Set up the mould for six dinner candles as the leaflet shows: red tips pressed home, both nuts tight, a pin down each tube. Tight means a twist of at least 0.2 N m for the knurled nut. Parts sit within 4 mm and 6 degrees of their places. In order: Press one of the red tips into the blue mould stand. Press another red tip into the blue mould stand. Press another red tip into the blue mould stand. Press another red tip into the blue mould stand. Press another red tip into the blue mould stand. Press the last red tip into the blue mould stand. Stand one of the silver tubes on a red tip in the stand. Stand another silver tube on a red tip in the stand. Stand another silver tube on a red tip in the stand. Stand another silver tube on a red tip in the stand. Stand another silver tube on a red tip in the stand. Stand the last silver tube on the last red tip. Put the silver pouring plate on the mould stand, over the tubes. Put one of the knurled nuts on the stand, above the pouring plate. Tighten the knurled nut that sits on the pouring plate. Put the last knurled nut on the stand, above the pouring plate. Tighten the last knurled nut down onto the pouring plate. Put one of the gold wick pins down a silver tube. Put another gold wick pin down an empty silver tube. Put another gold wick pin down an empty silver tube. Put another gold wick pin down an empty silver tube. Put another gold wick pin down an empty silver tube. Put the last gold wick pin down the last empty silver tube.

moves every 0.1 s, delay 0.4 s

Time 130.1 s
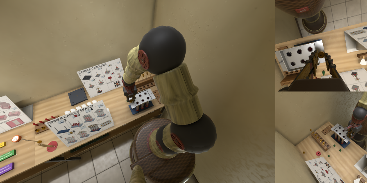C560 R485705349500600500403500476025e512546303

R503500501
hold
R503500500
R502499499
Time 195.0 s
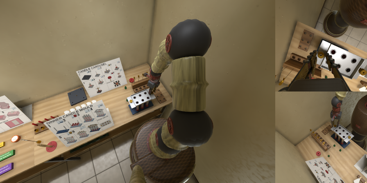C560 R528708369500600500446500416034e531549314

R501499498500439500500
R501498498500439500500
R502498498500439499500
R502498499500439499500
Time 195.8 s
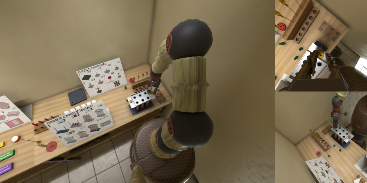C560 R528707368500600500594500466034e531548314

R501498500501439499500
R500499500501439500500
R500499500500439500500
R501499501500439499500
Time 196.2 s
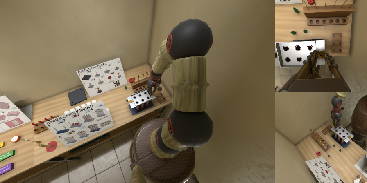C560 R529707368500600500578500562034e532548314

R500498501500439499500
R500498500500439499500
R499498500500439500500
R499499499500439500487
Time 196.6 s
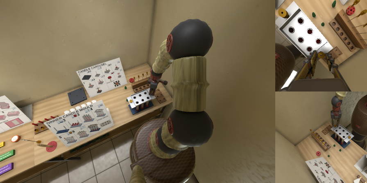C560 R529708369500600500501500600034e532549315

R499499499501439500500
R499499499501443500500
R500498499500464500500
R500498499500486500500
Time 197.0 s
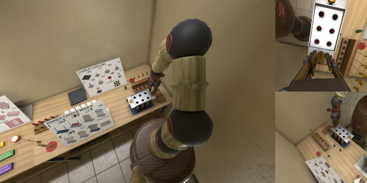C560 R529707369500600500422500563034e532549315

hold
hold
hold
R500499499500500500495
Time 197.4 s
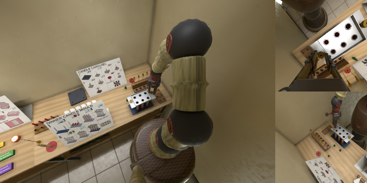C560 R528707369500600500401500513025e532549315

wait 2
R500499499500525500500
R501499499500550500500
R501499499500561500500
R501499498500561501500
R501499498500561501500
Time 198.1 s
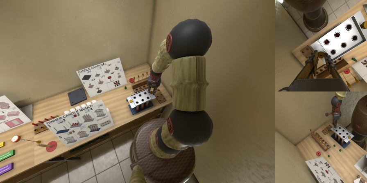C560 R528707369500600500401500516024e531549315

R501499498500561501500
R501499498500562500500
R501499498500562500500
R500499498500561501500
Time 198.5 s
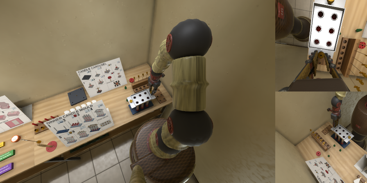C560 R529708369500600500449500586024e532549315

R500499498500561501500
R500498498500561501500
R500498498500561501500
R500498498500561501500
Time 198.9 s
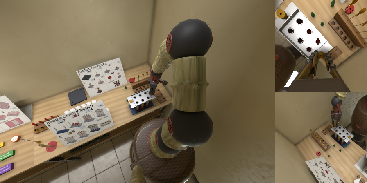C560 R529708368500600500546500589024e532548315

R500498498500562501500
R499498498500562501500
R499498499500561501500
R499498499500561501500
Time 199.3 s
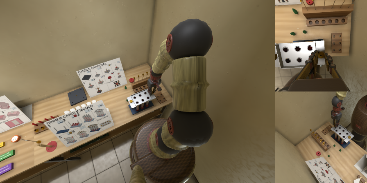C560 R529708368500600500595500530024e532548314

R499498499500561501500
R500498499500561501500
R500498499501561501500
R500498499501562500500
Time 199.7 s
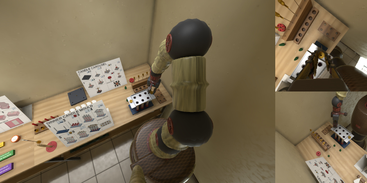C560 R528708368500600500576500435024e531548314

R500498500500561500500
R500498500500561501500
R500498500500561501514
R501498500500561501510
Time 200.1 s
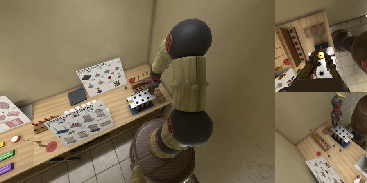C560 R528708368500600500497500400024e531548314

R501498499500557500500
R500498499500537500500
R500498499500514500500
hold
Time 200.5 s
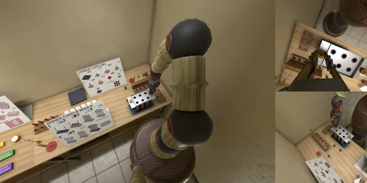C560 R528708369500600500427500431024e531549315

hold
hold
hold
R500499498500475500500
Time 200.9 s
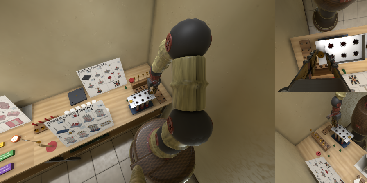C560 R528707369500600500405500469034e531548315

R499499498500450500500
R499498498500440500500
R500498498500439499500
R501499498500439499500
R500499497500439500500
R501499497500439500500
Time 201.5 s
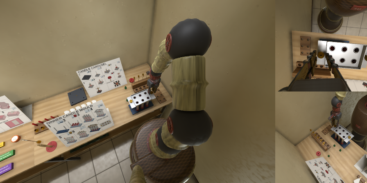C560 R528708369500600500422500438034e531549315

R501498498500439500500
R501498498500439500500
R501498499500439499500
R502499498500439499500
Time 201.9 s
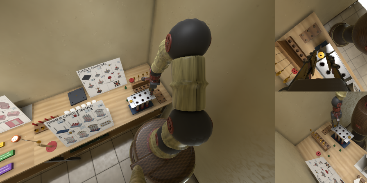C560 R528708368500600500510500401034e531548314

R501499499500439500500
R501499499500439500500
R502498499500439499500
R502498499500438499500
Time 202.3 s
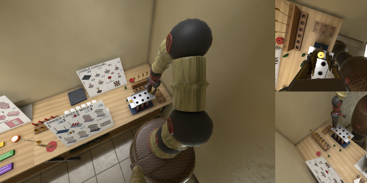C560 R528707368500600500578500437034e531548314

R501499500500438500500
R501499500500439500500
R501499500500439500500
R501498500501439499500
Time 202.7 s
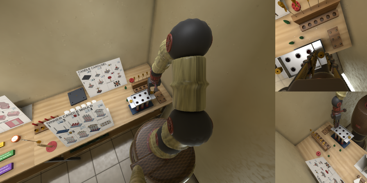C560 R529708368500600500598500521034e531548314

R500498500501439499500
R500498500500439500500
R499499500500439500500
R499499500500439499500
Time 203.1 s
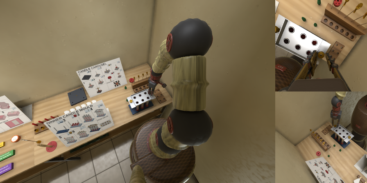C560 R529708368500600500534500594034e532548315

R499499500500439499481
R499498500500439500500
R499498499500443500500
R500498499501464500500
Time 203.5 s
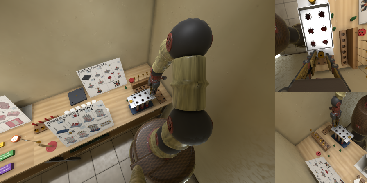C560 R529708369500600500448500585034e531549315

R500499498501486500500
hold
hold
hold
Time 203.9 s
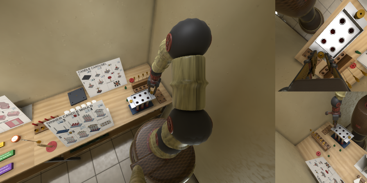C560 R528708369500600500402500518025e531548315

hold
R501499499499521500500
R501499499499541501500
R501499498500550501500
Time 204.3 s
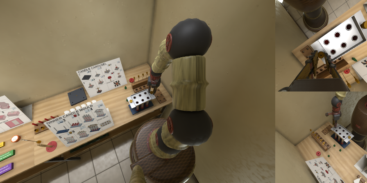C560 R528708369500600501401500513024e531548315

R501499498500550500500
R501499498500550500500
R501499498500550500500
R501498498500550500500
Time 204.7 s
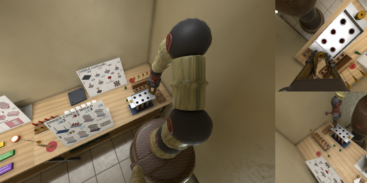C560 R529708369500600500413500549024e532548315

R501498498500550501500
R501498498500550501500
R500498498500550501500
R500498498500550500500
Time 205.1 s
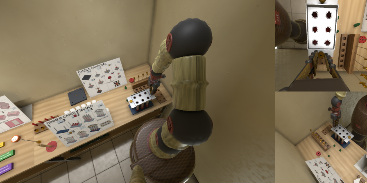C560 R529708369500600500460500592024e532548315

R500498498500550500500
R500498498500550501500
R500498498500550501500
R499498498500550501500
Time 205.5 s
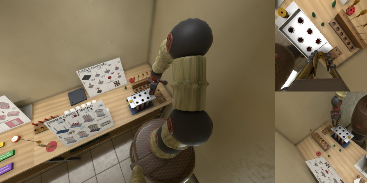C560 R529708368500600500540500592024e532548314

R499498498500550501500
R499498498500551501500
R499498498500549500500
R500498498499537500500
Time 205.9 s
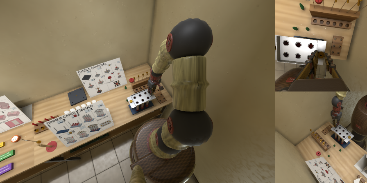C560 R529708368500600500587500549024e532548314

R501498499500484500500
hold
hold
hold
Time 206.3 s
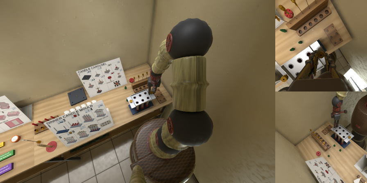C560 R528708368500600501598500480024e531548314

hold
R500498499500504500500
R500498499500507500500
R500498499500506500500
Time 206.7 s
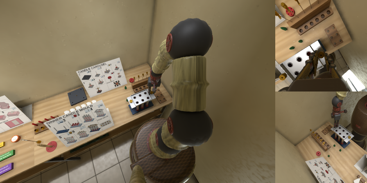C560 R528708368500600500600500493024e532548314

hold
hold
R500498499500501500515
R500498499501501500510
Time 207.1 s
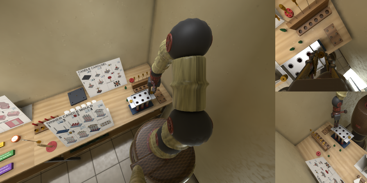C560 R528708368500600500599500487024e531548314

hold
hold
hold
R501499499
R501498499
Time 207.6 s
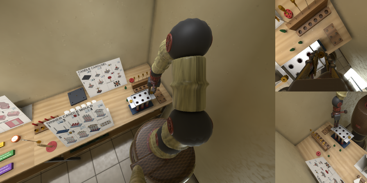C560 R528708368500600501599500487024e531548314

R501492499
R498484501500499500492
R489481512500495500500
R477483525499490500500
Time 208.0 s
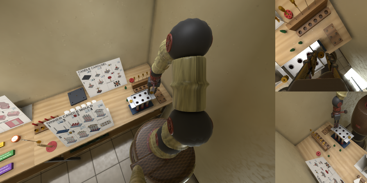C560 R528708368500600501599500486034e531548314

R467490538499486500500
R461495545500483500500
R459497546500482500500
R459496545500482501500
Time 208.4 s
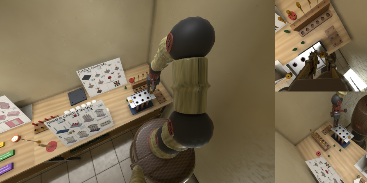C560 R524701374500600501600500493026e529546314

R459496545501482501500
R461497545501482501500
R466503539501485501500
R473509530501488501500
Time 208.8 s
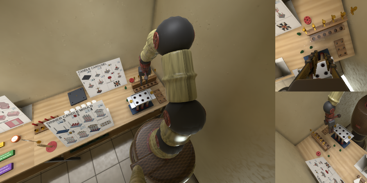C560 R509700390501600499599499516026e524550321

R485513516501493501500
R496513505
R502509499
hold
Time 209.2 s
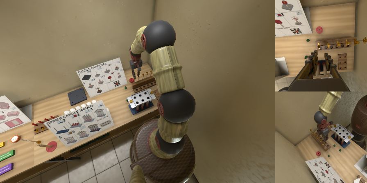C560 R493702409501600499592500540026e514561335

R501498499
hold
R501500499
R501505498
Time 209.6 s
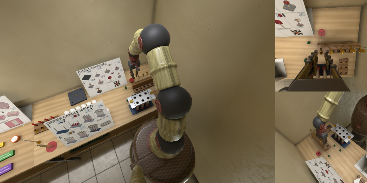C560 R492706411500600500591500542026e513564337

R502510497500500500496
R502512497
R501511499500500500481
R500507499
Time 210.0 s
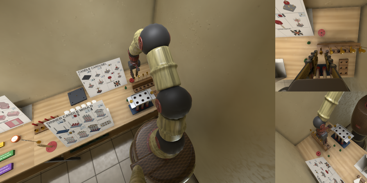C560 R492706411500600500591500542026e513564338

R501503499
R501499499
hold
hold
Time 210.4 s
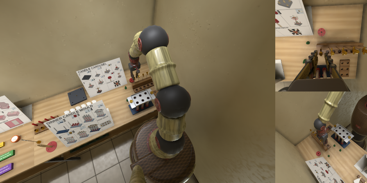C560 R492712410500600500591500542022e513567340

hold
hold
R501490499
R501480499
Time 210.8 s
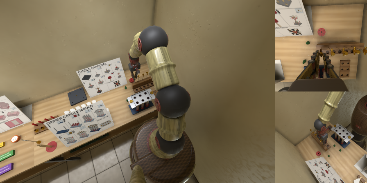C560 R492712410500600500591500542013e513567340

R500467499
R500458499
R500452499
R501452498500499500500
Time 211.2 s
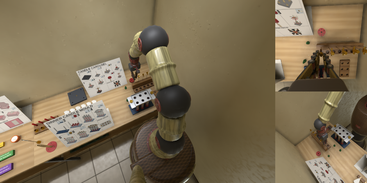C560 R492710410500600500591500542012e513566339

R502453492500495500500
R502453484499489500500
R504454469499476499500
R506456456500465499500
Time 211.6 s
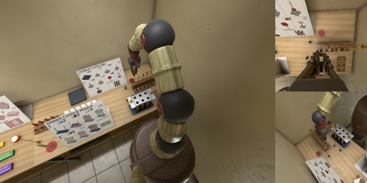C560 R492693410500600501591500542012e515558332

R506459447500459499500
R506462444499457499500
R506469443498457499500
R507478442498458499500
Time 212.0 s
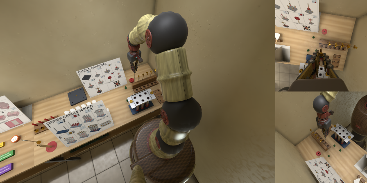C560 R493672398500600501572499569012e519544313

R508489439498458499500
R508498436499458500500
R508505439499461500500
R507508448499467500500
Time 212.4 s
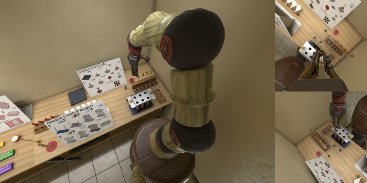C560 R495659376500600501519499598012e525534291

R505513469498480500500
R502516488
R501511499499499500500
R501503500
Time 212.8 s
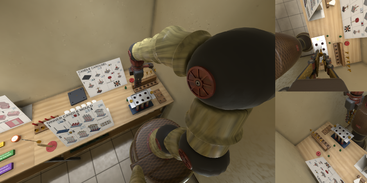C560 R498660352500600502464498593012e531531272

hold
hold
R502498498
hold
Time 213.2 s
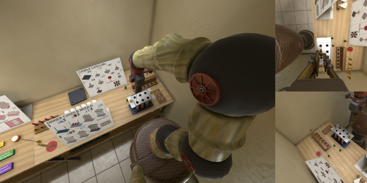C560 R498665348500600500458500591012e531532273

R502499501
hold
R502499500
hold
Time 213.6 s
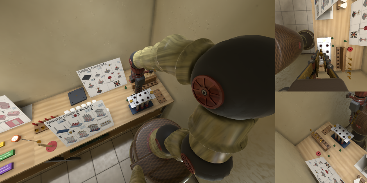C560 R498665348500600500458500591012e531532273

hold
R503504498500499500500
R505512498
R504525498
R502535499
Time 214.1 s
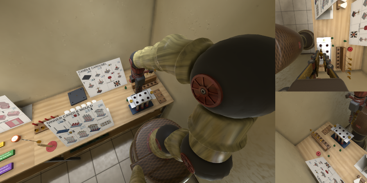C560 R498665348500600500458500591012e531532272

R501544499
R501548499
R502549499
R502546499
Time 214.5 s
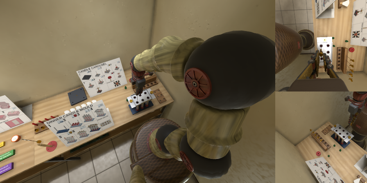C560 R499673348500600500458500591012e530533276

R502537499
R501528499
R501519499
R501514498
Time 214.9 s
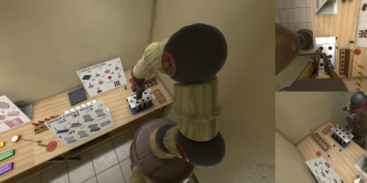C560 R499696348500600499458501591012e522540294

R501506499
hold
hold
hold
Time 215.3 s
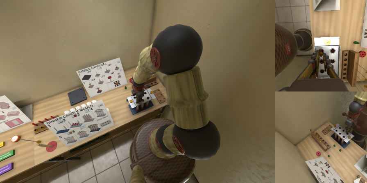C560 R499705347500600500458500591012e520544300

hold
R500499500
R500502500
R501504500
hold
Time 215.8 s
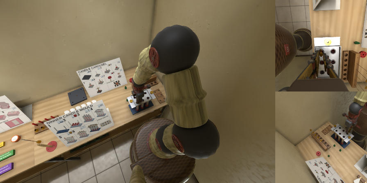C560 R499707347500600500458500591012e519545302

hold
R501498499
hold
R501499499
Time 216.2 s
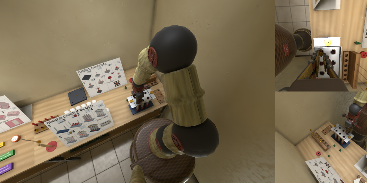C560 R499708348500600500458500591012e518546303

R501501499
R501502499500500500514
R501502500500500500508
hold
